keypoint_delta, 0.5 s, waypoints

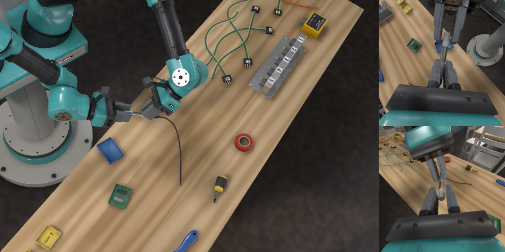R -14 1269 697, 94 31 11, 17 -19 -97, 20. L 53 1277 709, -64 68 -36, -19 31 93, 11. Camera 1451, 12 88 46, 99 -14 0

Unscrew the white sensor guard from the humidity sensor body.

R500500500502498488498503513 L500500500502497490498503510
